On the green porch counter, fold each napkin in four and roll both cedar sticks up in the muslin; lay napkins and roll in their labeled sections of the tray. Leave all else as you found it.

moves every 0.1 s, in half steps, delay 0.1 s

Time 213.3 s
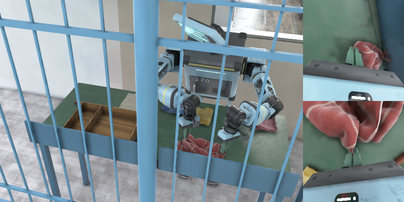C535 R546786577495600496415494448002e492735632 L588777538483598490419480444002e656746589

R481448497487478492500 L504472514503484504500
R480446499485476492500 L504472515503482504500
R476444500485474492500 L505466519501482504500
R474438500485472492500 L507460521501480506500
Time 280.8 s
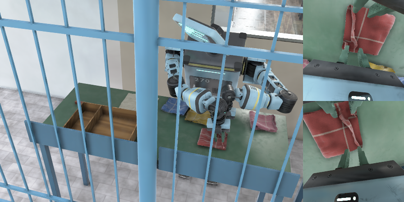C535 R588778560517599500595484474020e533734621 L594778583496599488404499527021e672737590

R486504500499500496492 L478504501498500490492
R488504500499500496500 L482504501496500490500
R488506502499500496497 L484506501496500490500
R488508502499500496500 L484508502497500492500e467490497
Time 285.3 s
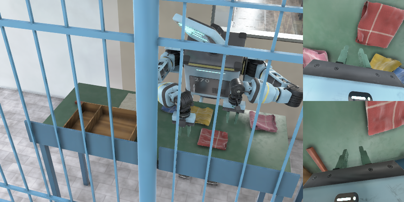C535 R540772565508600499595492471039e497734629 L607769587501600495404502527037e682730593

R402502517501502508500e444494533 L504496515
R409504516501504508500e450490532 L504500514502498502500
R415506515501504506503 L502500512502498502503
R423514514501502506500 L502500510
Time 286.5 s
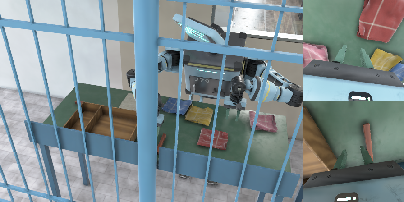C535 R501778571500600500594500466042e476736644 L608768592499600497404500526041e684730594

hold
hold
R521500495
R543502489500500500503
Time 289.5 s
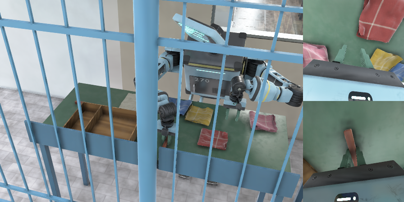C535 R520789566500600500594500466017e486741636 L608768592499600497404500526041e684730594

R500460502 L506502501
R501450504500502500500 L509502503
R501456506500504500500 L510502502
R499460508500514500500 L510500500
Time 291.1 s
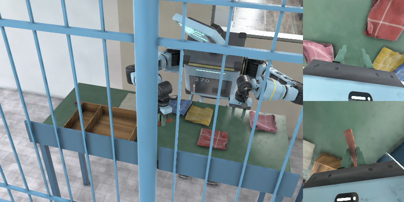C535 R513767581500600499547499412017e474730645 L616768593499600497404500527041e692729597

R482496525502538500500 L510500500
R482496525502536500500 L508500501
R482498525500534500500 L508500501
R481498523500532500500 L506500501
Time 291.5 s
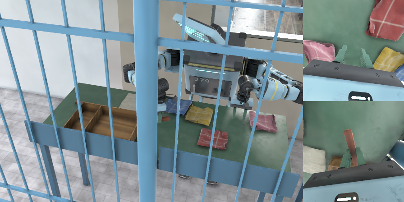C535 R509767587500600500520500402017e469730650 L618768593499600497404500526041e694729598

R481498521500532500500 L506500501
R483498521500530500500 L506500501
R483498521500528500500 L506500501
R483498519500528500500e487494518 L504500499
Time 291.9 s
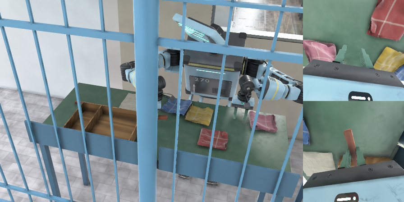C535 R505766591500600500497500400017e466731654 L620768594499600497404500526041e695729599

R484500517500526500500e485494523 L504500499
R482500517500524500500 L504500499
R484500517500522500500 L504500499
R489502510500514500500 L502502500
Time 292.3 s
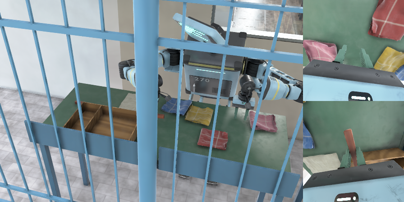C535 R501766595500600500478500403017e462730659 L620768594499600497404500527041e696729600

hold
hold
hold
B499498500
B498495500
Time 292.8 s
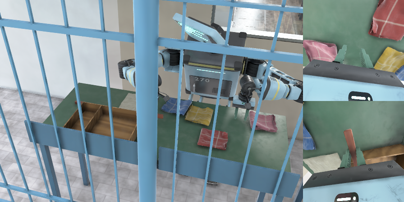C535 R500766596500600500474500404017e462730660 L621768594499600497404500526041e696729600

B497492500
B496489500
B495486500
B494482500
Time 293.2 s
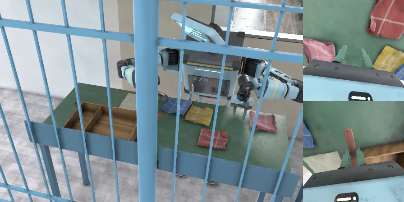C535 R498766598500600500474500403017e459730662 L618768596499600497404500526041e694729602

B493479500
B492477499
B491475499
B490472500
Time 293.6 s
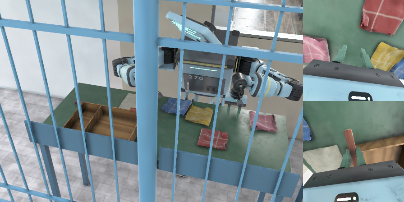C535 R490766603500600500474500403017e451730668 L610768601499600497404500527041e686729607

B490469500
B489467500
B488466499
B487464499
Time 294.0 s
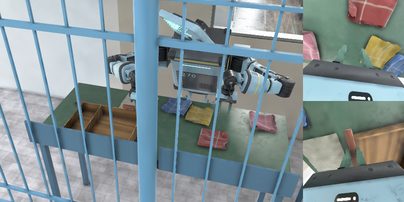C535 R479766611500600500474500404017e440730675 L599768608499600497404500527041e674729615

B487463500
B487462500
R500500500 B487461500
B487461499
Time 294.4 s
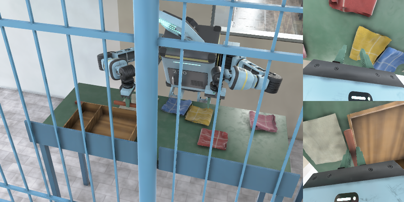C535 R465766621500600500474500404017e426730685 L585768618499600497404500527041e660729624

B486461499
B486461499
B486461500
B487461500
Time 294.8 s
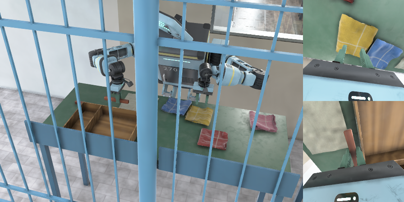C535 R450766631500600500473500404017e411730696 L570768628499600497404500527041e645729634

B487462500
B488464500
B488466499
L502500500 B488467499
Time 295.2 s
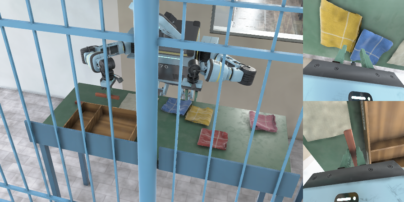C535 R435766641500600500473500404017e397730706 L555768638499600497404500527041e631729644

B489469500
B490471500
B491474500
B492476500
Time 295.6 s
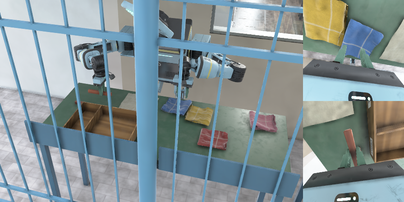C535 R423766650500600500473499404017e385730714 L543768647499600497404500527041e619729652

B493479500
B494482499
B495485499
B496488500
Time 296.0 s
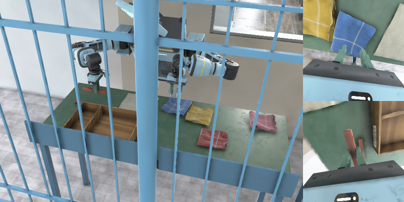C535 R415766655500600500473500404017e377730720 L535768652499600497404500527041e611729658

B497492500
B498495500
hold
hold
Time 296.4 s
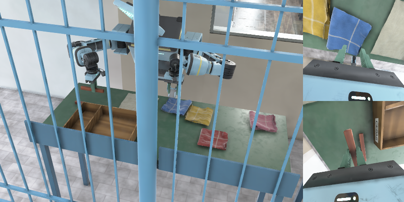C535 R412766658500600500473500404017e373730722 L532768654499600497404500527041e608729660

hold
R490512502
R481526505
R475538508
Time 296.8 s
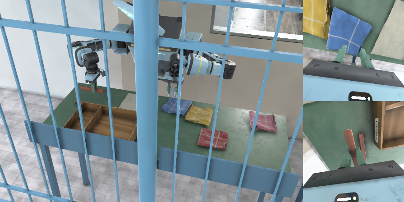C535 R411767658500600500473500404017e373731723 L532768654499600497404500527041e608729660

R477542506
R479546505
R481548505
R485550506
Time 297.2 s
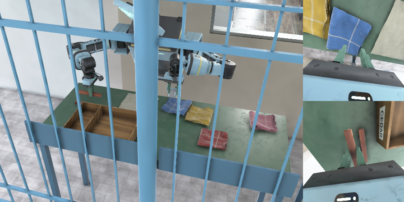C535 R406776659500600500473500404017e371735727 L532768654499600497404500527041e608729660

R486548504
R492544501
R498536500
R500520500
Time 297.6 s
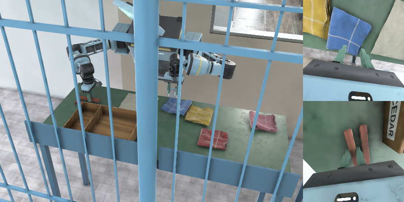C535 R403786660500600500473500404017e370739729 L532768654499600497404500527041e607729660

R500508500
R500500500
hold
R500498500502500500510
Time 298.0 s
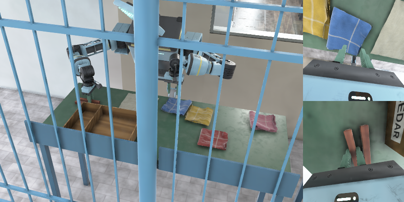C535 R403789660500600500473500404017e370740730 L532768654499600497404500527041e607729660

R500500500502500500508
R500500500500500500500
hold
hold
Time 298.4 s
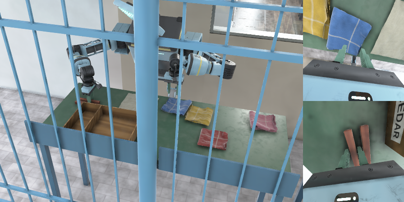C535 R403789660500600500473500404025e370740729 L532768654499600497404500527041e607729660

hold
R500492500
R500484500
R500480500e500486498
R500480498500500500518e500484498
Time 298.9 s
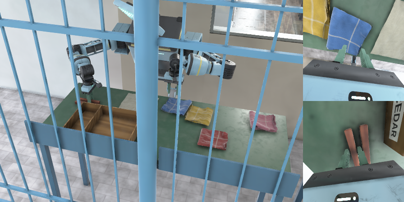C535 R403787660500600500473500404025e370740729 L532768654499600497404500527041e607729660

R495478497
R493478493500500500531
R488486490
R486496488500500500518
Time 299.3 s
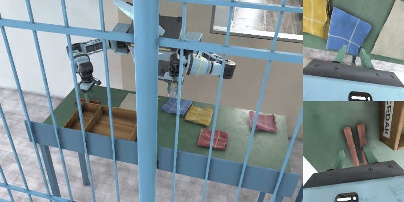C535 R402782659500600500473500404060e370737729 L532768654499600497404500527041e607729660

R486504488
R488506488
R493506493
hold
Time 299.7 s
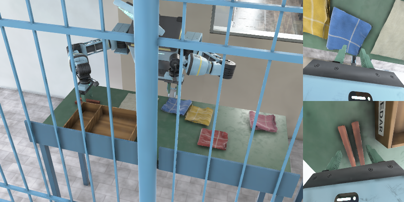C535 R399783656500600500473500404075e370737728 L532768654499600497404500527041e607729660

R498500500
hold
R500502500500500500497
R500512500500500500497
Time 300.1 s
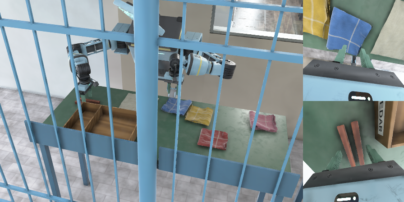C535 R399783656500600500473500404074e370737728 L532768654499600497404500527041e608729660

R500522500
R498526500
R498524500
R498516500
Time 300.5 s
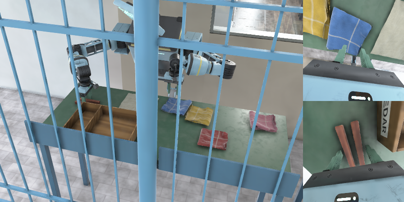C535 R399788656500600500473500404072e370739728 L532768654499600497404500527041e608729660

hold
R500500500
hold
R500500500500500500488
hold
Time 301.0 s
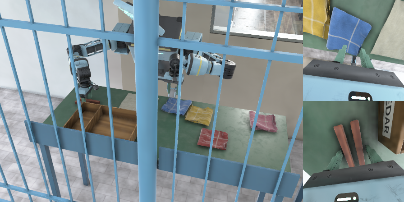C535 R399789656500600500473500404072e370739728 L532768654499600497404500527041e608729660

hold
hold
R500500500500500500491
hold
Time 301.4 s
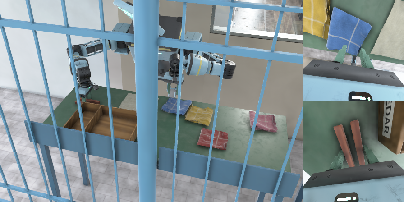C535 R399789656500600500473500404060e370740728 L532768654499600497404500527041e608729660

R500500500500500500491
hold
R500500500500500500460
hold
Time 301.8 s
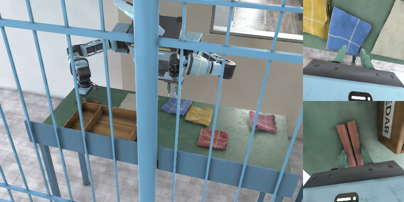C535 R399789656500600500473500404042e370740728 L532768654499600497404500527041e608729660

hold
hold
hold
hold
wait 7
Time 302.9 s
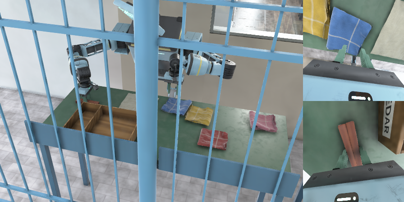C535 R399789656500600500473500404035e370740728 L532768654499600497404500527041e608729660

hold
hold
hold
hold
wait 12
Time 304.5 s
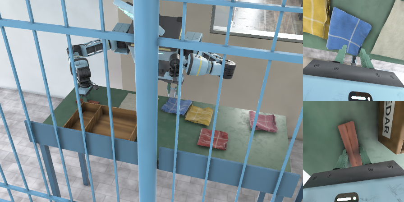C535 R399789656500600500473500404035e370739728 L532768654499600497404500527041e608729660

hold
hold
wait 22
R505476503500498500500
R509456507500496500500
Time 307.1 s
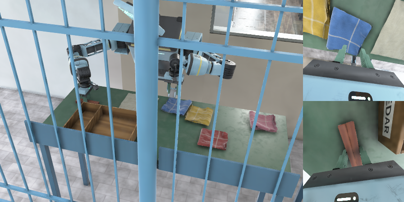C535 R399789656500600500473500404035e370740728 L532768654499600497404500527041e608729660

R513458508500490500500
R520474509500482500500
R530482508500476500500
R537484506500474500500
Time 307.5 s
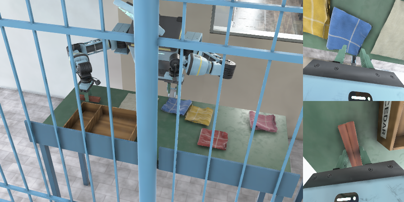C535 R402781658500600500480500402035e370737728 L532768654499600497404500527041e608729660

R547486505500472500500
R556488505500470500500e511488478
R565492504502468500500
R569492503502468500500
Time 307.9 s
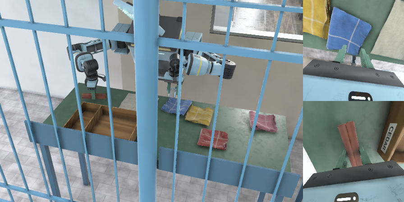C535 R412778659499600500502500400035e372736725 L532768654499600497404500527041e607729660

R571494503500466498500
R569496501500464498500
R565500500500464500500
R562500496500464500500
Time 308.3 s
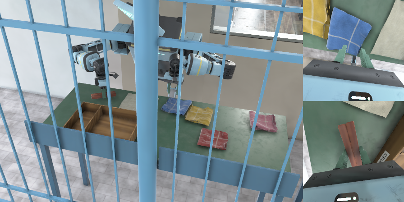C535 R426777660500600500527500404035e376735718 L532768654499600497404500527041e607729660

R562500496500462500500
R562500496500460500500
R560500497500462500500e533494464
R558500495500464500500
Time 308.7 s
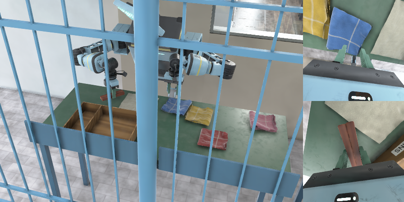C535 R440777660500600500553500415035e383736710 L532768654499600497404500527041e607729660

R560500493500464500500
R560500493500464500500
R557500491500464500500
R557500489500466498500
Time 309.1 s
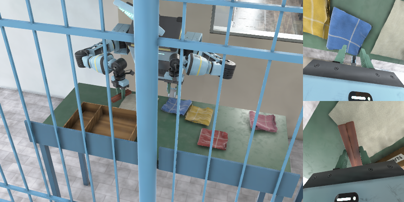C535 R453777659499600500574501433035e391735702 L532768654499600497404500527041e607729660

R557500489500470498500
R557500489500474500500
R555504489500478500500
R555508487500480500500e543496475
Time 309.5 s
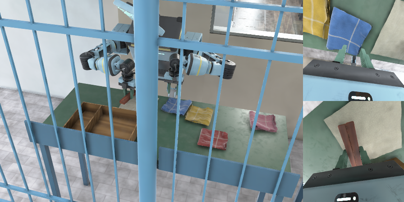C535 R465777656500600500588500452035e400736696 L532768654499600497404500527041e607729660

R555510487500482500500
R555510487498482500500
R553510488500482500500
R546510487500484500500
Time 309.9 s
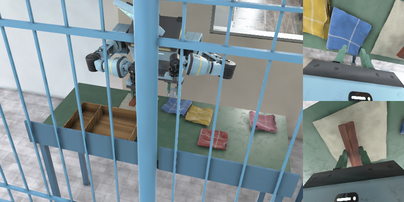C535 R477779654500600500594500465035e410735690 L532768654499600497404500527041e607729660

R529506491
hold
R500500500500500498500
hold
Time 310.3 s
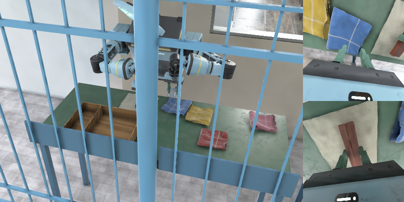C535 R484781652499600500596501472035e416736688 L532768654499600497404500527041e607729660

hold
hold
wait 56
R502508500
R502518498
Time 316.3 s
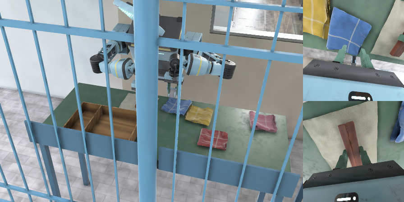C535 R484781652500600500596500472035e416736688 L532768654499600497404500527041e607729660

R501524496
R502524498
R502524500
R500522500
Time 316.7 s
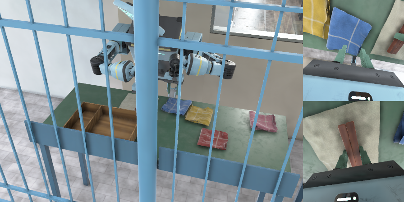C535 R484786652500600500596500472035e416739688 L532768654499600497404500527041e607729660

hold
hold
R500500500
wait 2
R500498500500500500510
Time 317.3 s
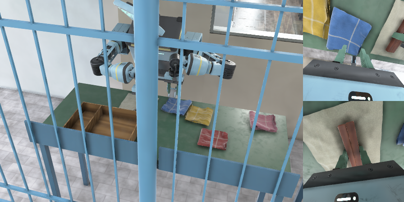C535 R484788652500600500596500472035e416740688 L532768654499600497404500527041e607729660

hold
hold
hold
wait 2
R500484500 L498500500
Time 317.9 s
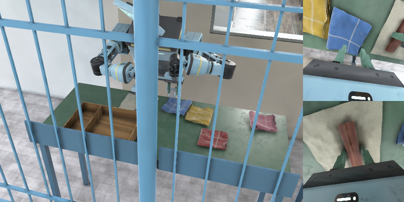C535 R484788652500600500596500472045e416740688 L532768654499600497404500527041e607729660

R500468498 L496502503
R501464494 L492504503
R500470488 L489504506498500500500
R501476469e515478494 L481508507
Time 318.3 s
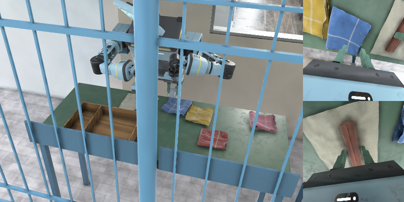C535 R484783651500600500596500472045e417738688 L531769655499600497404500527041e607729660

R503480453502500500500e529478489 L473510510498502500500
R508488448e537486488 L466514513498502502500
R513492451502500502497e545490487 L460516514498502502500
R518498461502502502500e545492489 L454518515498502502500
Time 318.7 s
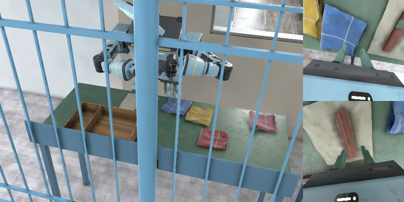C535 R485779643500600501596500472045e422734686 L525771657499600495404500528041e602730657

R521502468502502502500 L450520516499500504500
R522504474503500504500 L450522516
R523504478 L452522514501500504500
R522506484500500502500 L457520511
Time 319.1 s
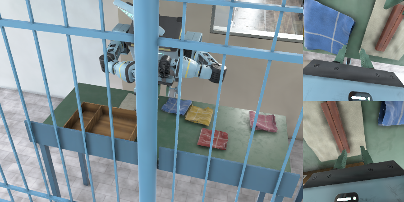C535 R489779635499600504596503471042e432732684 L515775660497600494404498528041e592732653

R519510489 L463522512500502502500
R517514493 L469524509
R515516496 L475522508
R510512496 L485514504
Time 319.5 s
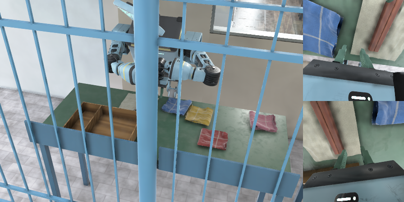C535 R494781633498600504596503471042e439733683 L507780662495600495404497529041e584735651

hold
hold
hold
R500506500 L500506500
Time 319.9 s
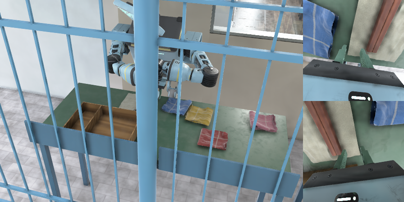C535 R495782632498600504596503471042e440734683 L505782663495600495404497529041e582736651

R500514500 L500514500
R500520500 L500520500
R500520500 L500520500
R500518500 L500520502
